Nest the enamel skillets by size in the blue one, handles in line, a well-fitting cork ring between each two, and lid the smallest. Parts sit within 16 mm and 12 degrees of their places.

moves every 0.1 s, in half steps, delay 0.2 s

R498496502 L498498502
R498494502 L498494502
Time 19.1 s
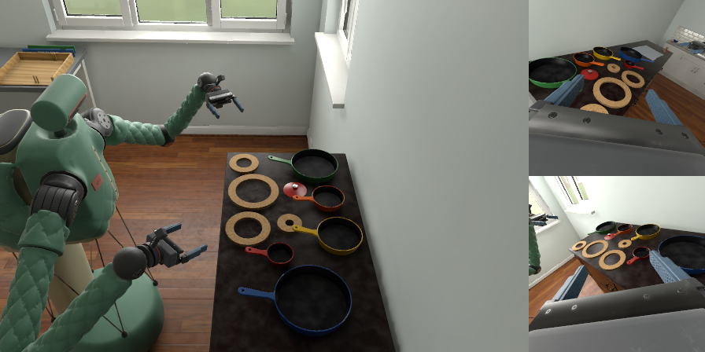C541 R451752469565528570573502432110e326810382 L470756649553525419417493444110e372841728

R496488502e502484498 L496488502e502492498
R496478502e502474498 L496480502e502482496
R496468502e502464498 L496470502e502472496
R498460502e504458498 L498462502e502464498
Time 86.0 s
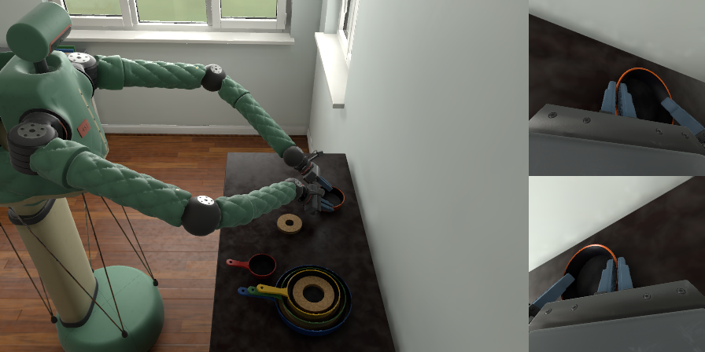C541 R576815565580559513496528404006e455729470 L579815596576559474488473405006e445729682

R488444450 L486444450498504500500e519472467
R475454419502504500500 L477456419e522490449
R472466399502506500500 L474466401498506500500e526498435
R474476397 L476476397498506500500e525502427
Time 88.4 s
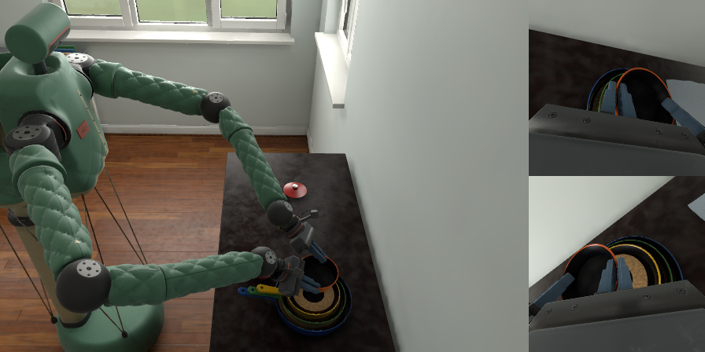C541 R547790447580559498477528407006e400706394 L556790476570559460470473408006e455719606

R496514496 L494516498
L494504504
L494496504498500502500
L492494502
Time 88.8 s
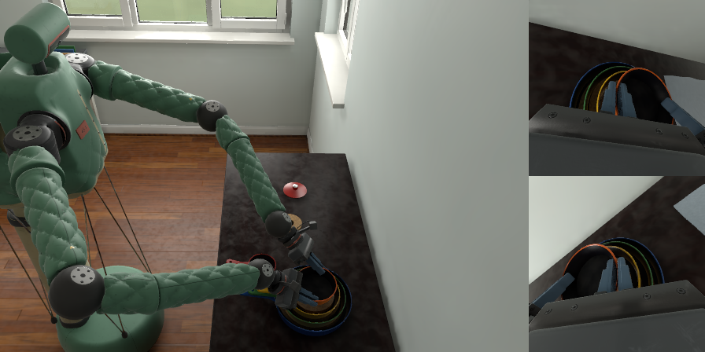C541 R546795441581559497476528407006e397708392 L555795470569559459469473409006e452723598

R496494500
hold
hold
R498494504
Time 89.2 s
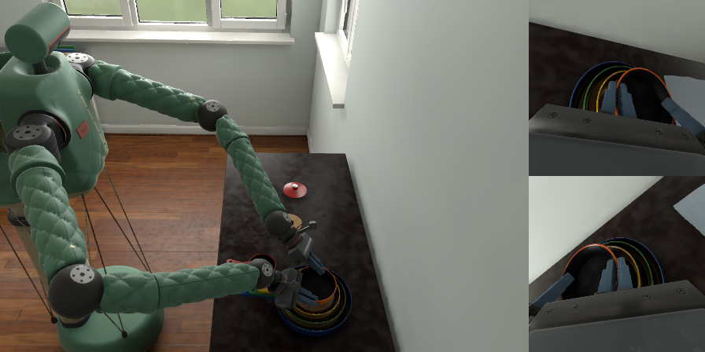C541 R546794441581559497476528407006e396708392 L555795470569559459469473409006e452723597

R498492506
R498492506
R498492504504502498500 L494494502498500502500
hold
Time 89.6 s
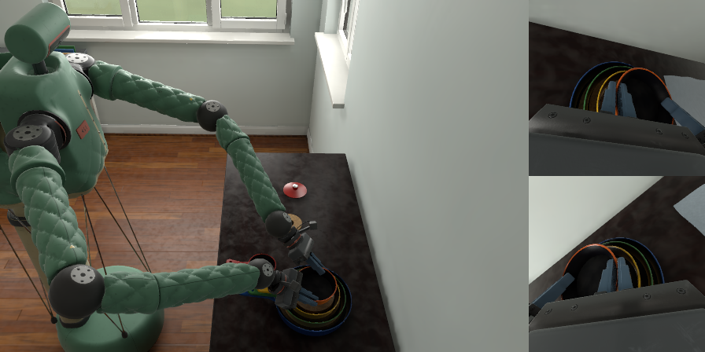C541 R546795441581559497476528407006e397708392 L555795470569559459469473409006e452723598

L492496500
R496502504502500500500 L490506502496498502500
R496518504502498500500 L488522504
R496526504502498500500 L490528504498498502500
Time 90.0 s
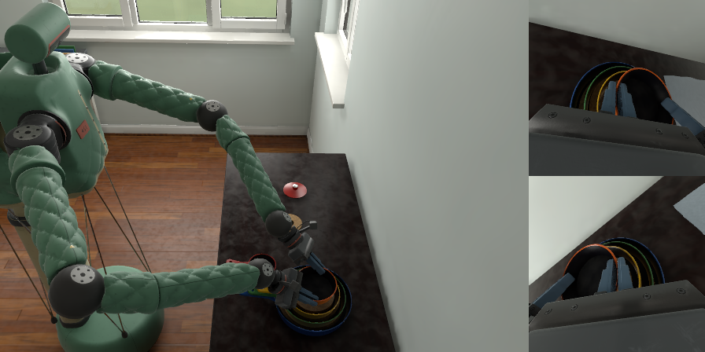C541 R546794441581559497476528407006e397708392 L555795470569559459469473409006e452723597

R498524504 L492526502498498502500
R498516504 L492516502
hold
hold
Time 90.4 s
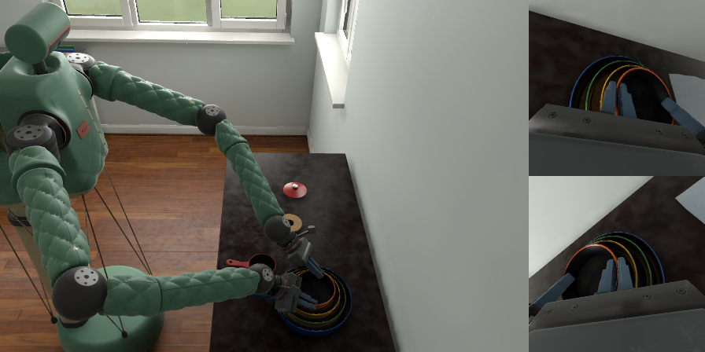C541 R546801441580560498477528407006e397710393 L554801470569560459471472409006e451727597

L494496502
hold
R498496504500500500510 L494498502498500500510
hold
hold
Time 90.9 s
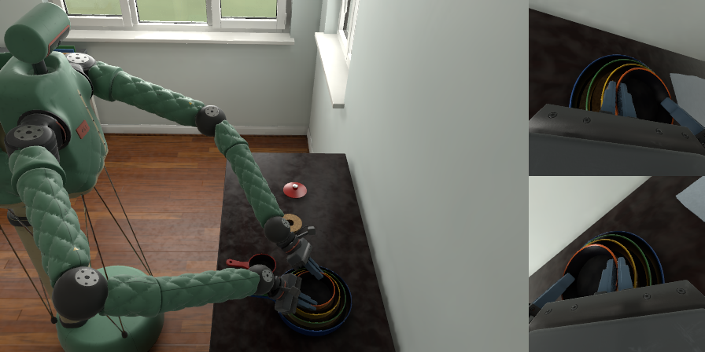C541 R546801441580560498477528407006e398711393 L554801470569560459471472409006e451728596

hold
hold
hold
R498486498e516496509 L498484508
R496468494e510486506 L501460514e500484488
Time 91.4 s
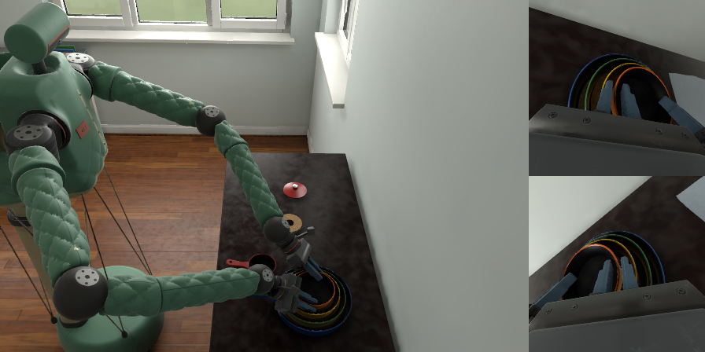C541 R546801441580560498477528407016e398711393 L554802470569559459470471409016e451728596

R494452504e508484504 L493444534502500500500e511468514
R491448524498498500500e512482506 L476442559504502500500e518464549
R488458550496496500500e522488513 L463456583504504498500e519472581
R487476573494496502500e535496521 L457472596506504498500e513480590
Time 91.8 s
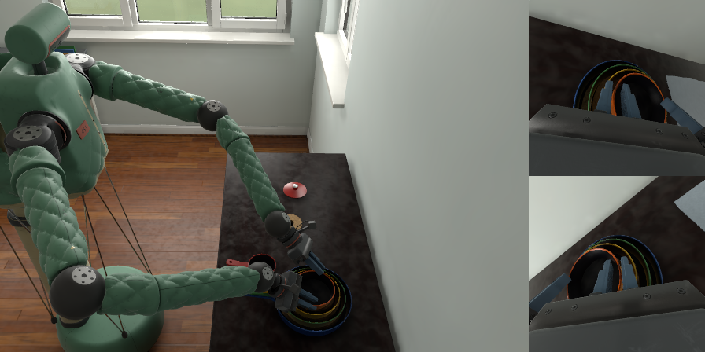C541 R546796441580560498477528407016e397708392 L554795473569559459471472409016e453723602

R485492585492496504500e543504528 L456486602508504500500e507486594
R485498591492494502500e549506530 L456488606508506500500e505484592
R485502587494494502500e547506532 L454492602506506500500e501484588
R483500587494494502500e549504534 L454490602506504498500e495482590
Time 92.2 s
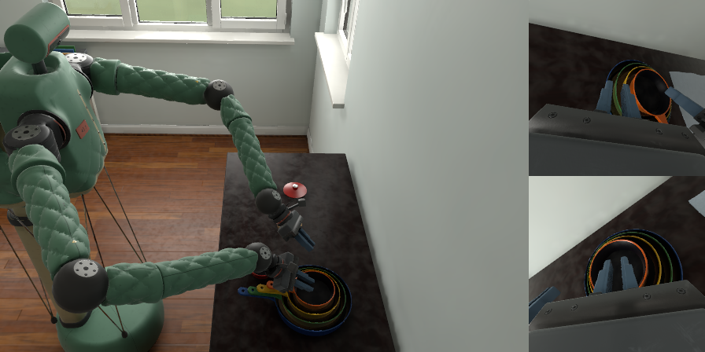C541 R543790455579561498480524405016e400705394 L546788493569560460468476408016e458715626

R483498587492494502500e551508536 L454488602506504498500e491482586
R483498591492494504500e554504540 L454488604508504500500e487482589
R485498589494494504536e554504542 L454488604508506500514e485480583
R483500591494494502500e556506546 L452490606506506498500e479480589
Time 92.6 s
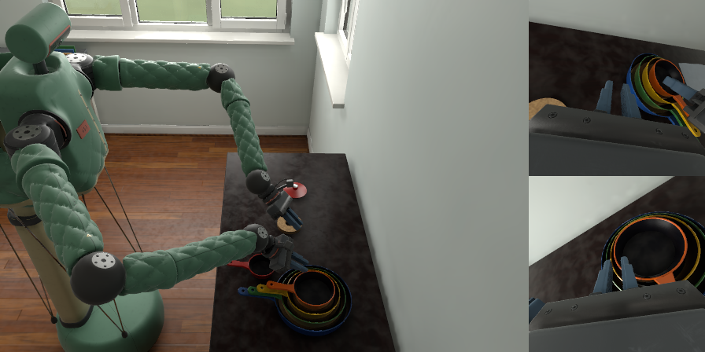C541 R540791474578562499484518403016e408706400 L537786516569561460464481409016e457710650

R485498589492494502500e554504548 L454488606506504498500e479480583
R483500589492494502500e556506550 L454490604508504500500e471480585
R483498591494494502500e556506554 L454488604508506500500e471476583
R485498589494494502500e556504556 L454488604506504498500e467478583
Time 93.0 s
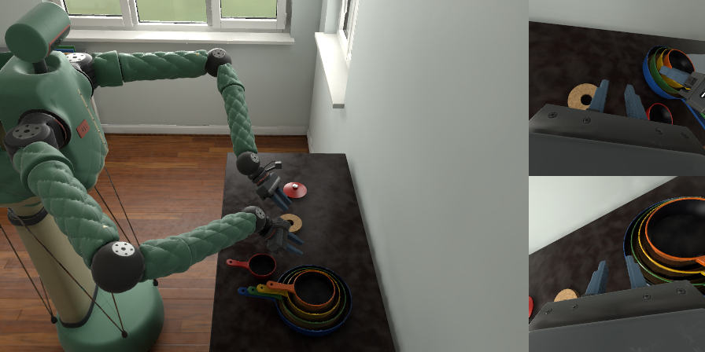C541 R538791494577564499488513402044e417705407 L527784538568562461461486409030e452704672

R485498589492494502500e556504560 L456486604506504498500e461480579
R483504587492494504500e554506562 L456488604508504500500e457482578
R483508587494494504500e554510564 L456488602508504500500e455478580
R485514589494494502500e555518568 L454488604506506498500e449478580
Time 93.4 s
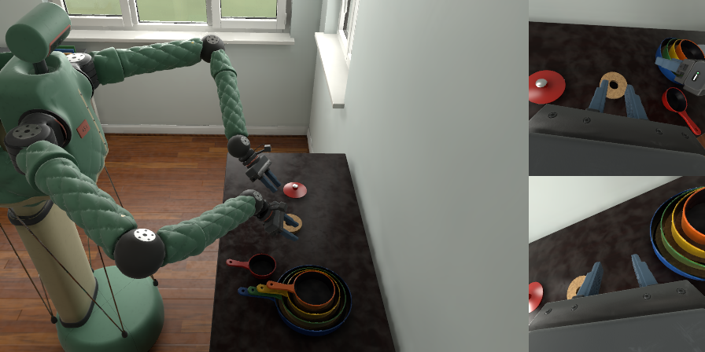C541 R535792511576565499492508401052e428705417 L519782558568562462458491410030e443699693

R485524583494494502500e551522568 L454488604506506498500e445476576
R487536573494494502500e547526568 L454488606508504498500e441476574
R490542550e534530555 L461488589506504500500e442496566
R493542526498498500500 L469490569504504500500e448520558
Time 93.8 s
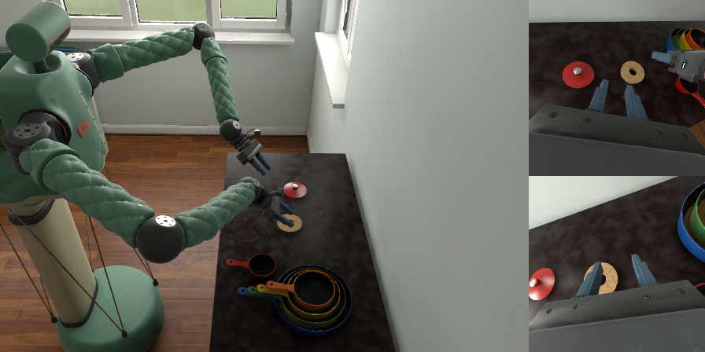C541 R532796532574567499497502400052e438707429 L508779584568563463454497411030e430693713

R496528506 L480494543e467520535
R498512500 L491496516502500500500e492508508
hold
hold
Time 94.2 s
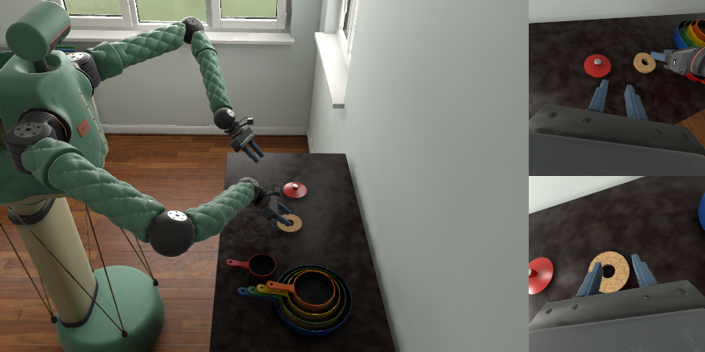C541 R531804539574568499498500400052e442712436 L502778599567564463452499412030e418694727

hold
hold
R496494498
R496494496 L496494500
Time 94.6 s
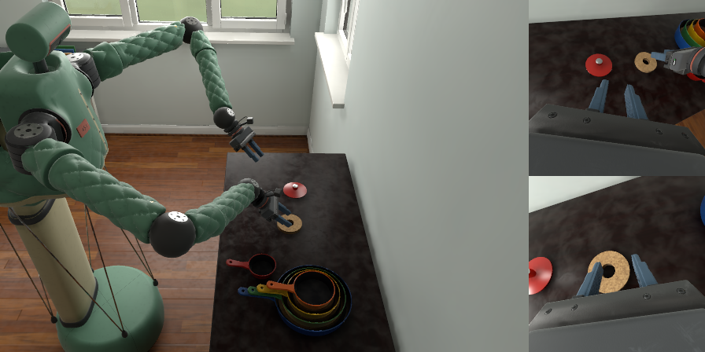C541 R531805539574568499498500400052e442712436 L502778600567565464452500412030e417694727

hold
L498496498
R498498498
hold
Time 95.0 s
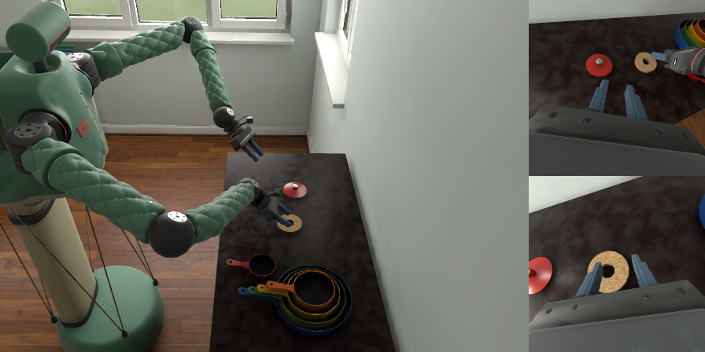C541 R531805539574568499498500400052e441712436 L501777600567565463452500412030e417694727

R498500498
R504512500
R510528500
R510538500
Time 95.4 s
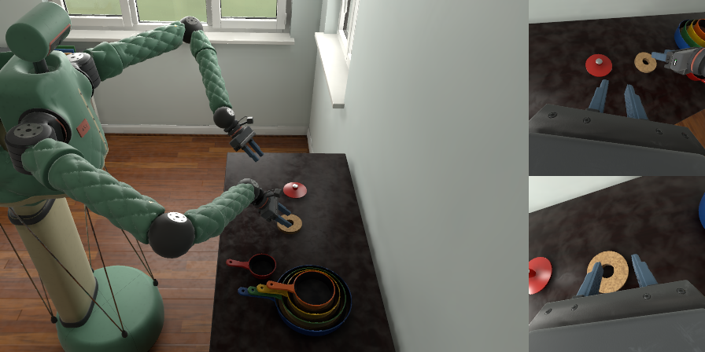C541 R531805539574568499498500400052e441712436 L502777600567565463452500412030e417694727

R508542498500500500497e511526524
R506536498
R500528500
R496516500
